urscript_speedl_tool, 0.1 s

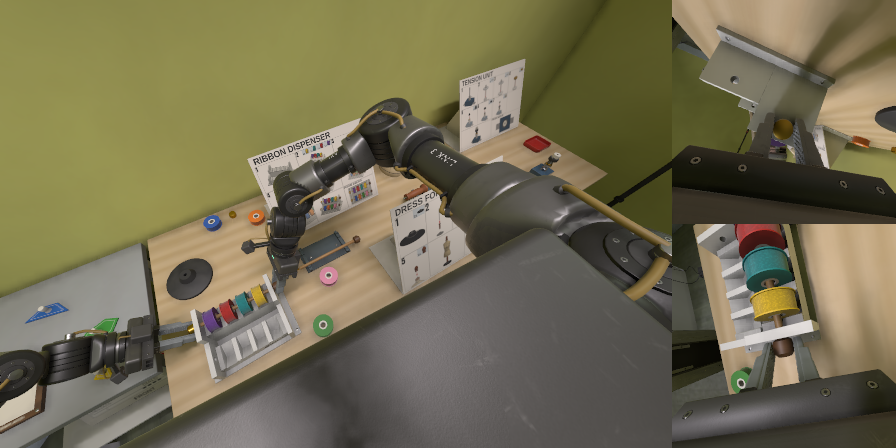R -163 644 235, -23 88 -40, -48 26 84, 26. L -370 652 114, 78 53 33, -49 20 85, 26. Base. Camera 739, 0 83 56, 100 0 0

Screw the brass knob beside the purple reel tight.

speedl(in_tool([0.000, 0.000, 0.000, 0.00, 0.00, 0.00]), a=5) # right
rq_move(228) # right
speedl(in_tool([-0.002, -0.002, -0.001, -1.14, 0.01, 1.83]), a=5) # left
rq_move(227) # left
set_base([0.000, 0.000, 0.00])
